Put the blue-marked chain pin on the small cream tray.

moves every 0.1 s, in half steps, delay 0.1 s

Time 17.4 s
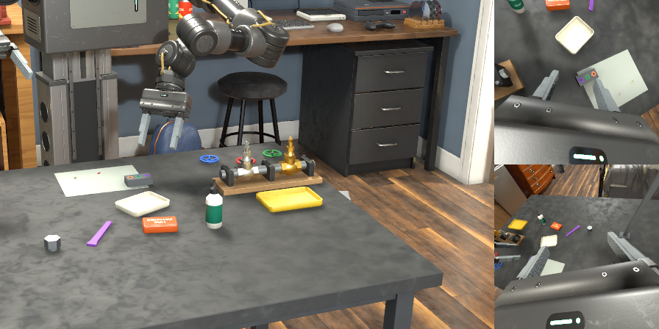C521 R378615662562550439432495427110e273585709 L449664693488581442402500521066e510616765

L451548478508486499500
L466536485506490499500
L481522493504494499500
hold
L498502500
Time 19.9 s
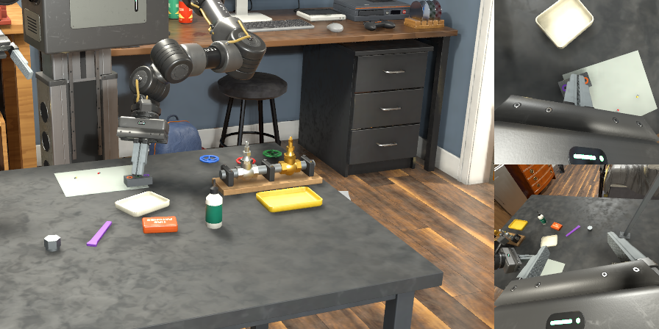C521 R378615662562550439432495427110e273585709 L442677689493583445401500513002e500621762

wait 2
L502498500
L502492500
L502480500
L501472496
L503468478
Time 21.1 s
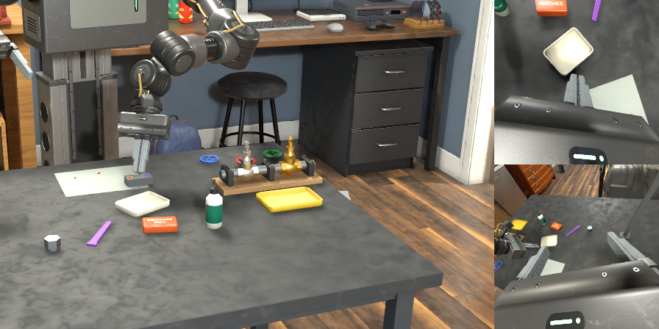C521 R378615662562550439432495427110e273585709 L446671671493584445401500512002e493612754

L517532416
L513536441
L506526473
hold
L500502500
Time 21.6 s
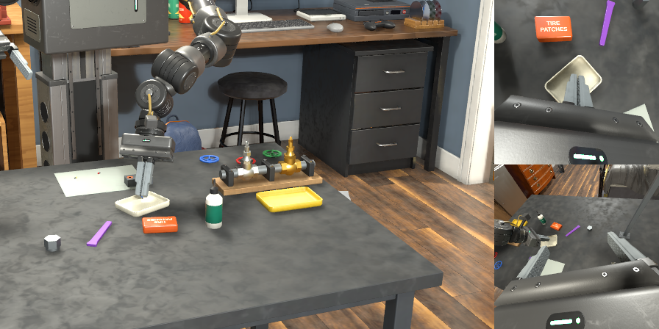C521 R378615662562550439432495427110e273585709 L448677658493582444401500513002e484611751

hold
hold
L500508500
L500514500
L500516502
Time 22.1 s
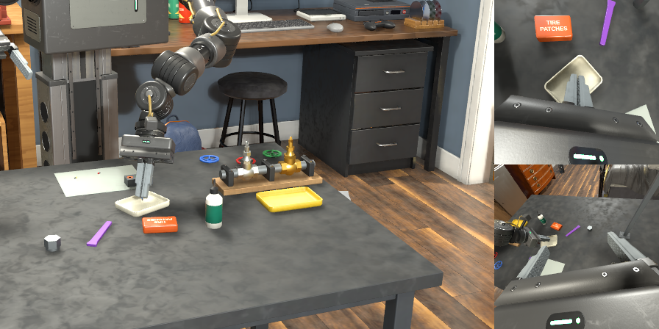C521 R378615662562550439432495427110e273585709 L448678658493582444401500512002e484612751

L500512502
L500510502
L500506500
hold
L500502500
hold
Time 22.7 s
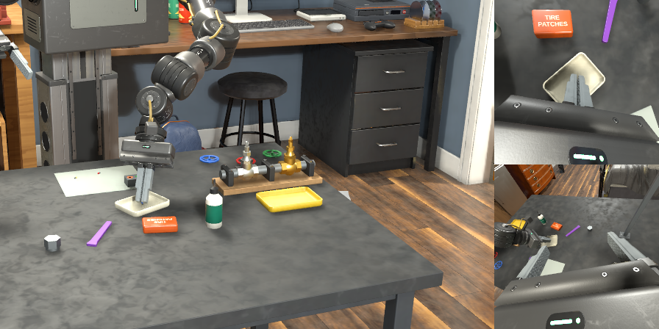C521 R378615662562550439432495427110e273585709 L448680658493582444401500513002e483613751

hold
L500502500500500500520
hold
hold
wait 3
L500494500
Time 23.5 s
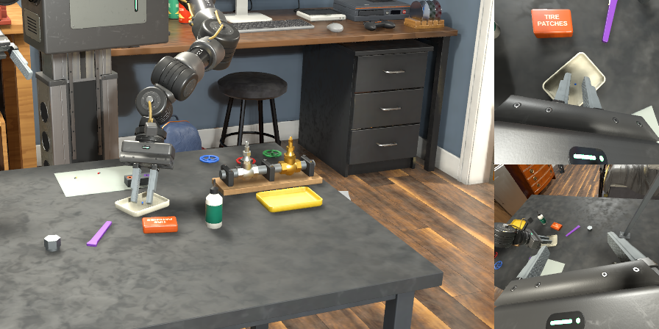C521 R378615662562550439432495427110e273585709 L448680658493582444401500513022e483613751

L500488500
L502472502
L501452506
L502432512
L503424521
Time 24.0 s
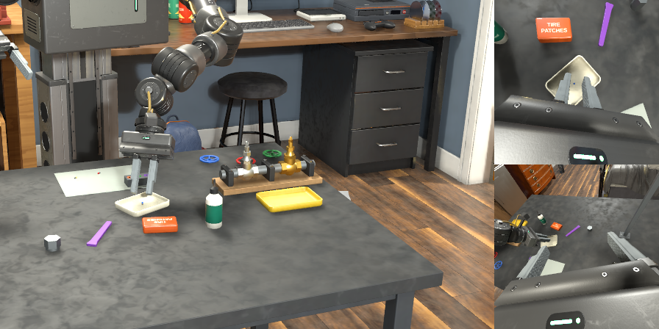C521 R378615662562550439432495427110e273585709 L448672659493582444401500512022e487609751

L505428523
L505440523
L503460517
hold
hold
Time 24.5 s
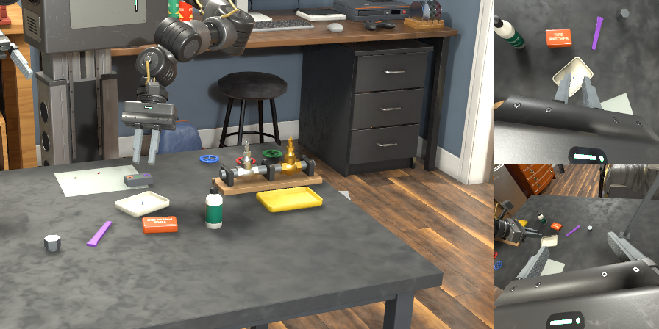C521 R378615662562550439432495427110e273585709 L449659663493582443401500512022e492604751

hold
hold
hold
hold
hold
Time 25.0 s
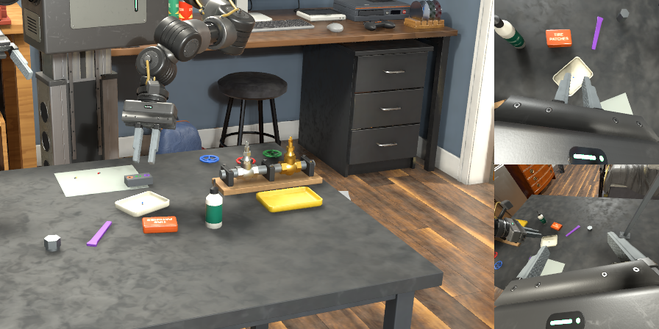C521 R378615662562550439432495427110e273585709 L449659663493582444401500513022e492604751

hold
hold
hold
hold
hold
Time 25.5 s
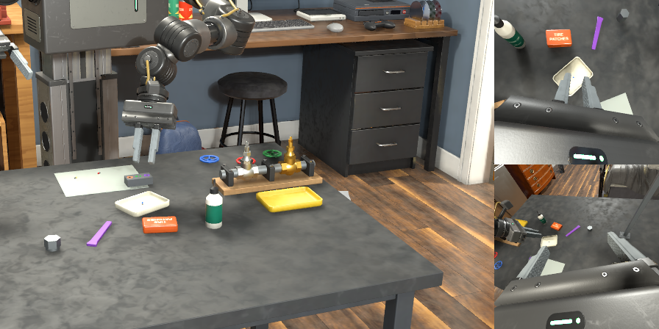C521 R378615662562550439432495427110e273585709 L449659663493582444401500513022e492604751

done
